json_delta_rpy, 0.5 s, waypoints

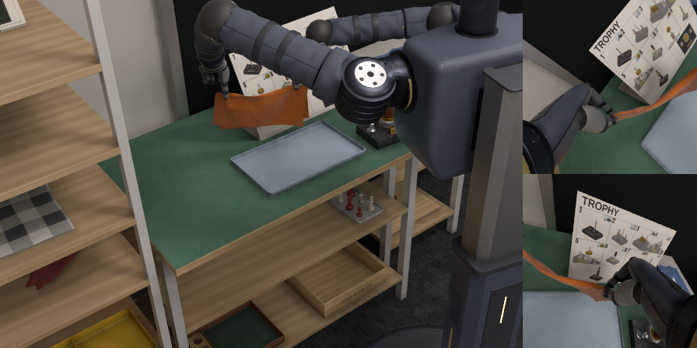R 621 161 981, 2 18 -98, 98 -19 -2, 0, tips 15 41 125, 17 53 126, 7 45 63, -10 43 56, -22 42 51. L 657 359 981, -3 -8 -100, -98 18 1, 0, tips 15 -39 125, 17 -52 126, 7 -45 63, -10 -43 56, -22 -42 51. Base. Camera -979 761 1918, 77 -23 -59, -33 -94 -6

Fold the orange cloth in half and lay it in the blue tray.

{"right": {"position": {"x": 0.4, "y": 0.4, "z": -0.2}, "thumb": {"thumb_x": 3.3, "thumb_y": 30.1, "thumb_z": -14.6}, "index": {"index_x": 5.5, "index_y": -31.0, "index_z": -16.1}, "middle": {"middle_x": 0.0, "middle_y": -0.2, "middle_z": 0.6}, "ring": {"ring_x": -0.2, "ring_y": 0.3, "ring_z": -0.2}, "little": {"little_x": 0.2, "little_y": -0.1, "little_z": 0.3}}, "left": {"position": {"x": 0.3, "y": 0.4, "z": -0.3}, "thumb": {"thumb_x": 2.9, "thumb_y": -31.5, "thumb_z": -14.9}, "index": {"index_x": 5.8, "index_y": 30.0, "index_z": -16.0}, "middle": {"middle_x": 0.0, "middle_y": 0.0, "middle_z": -0.1}, "ring": {"ring_x": -0.5, "ring_y": 0.4, "ring_z": 0.1}, "little": {"little_x": 0.4, "little_y": 0.0, "little_z": 0.1}}}
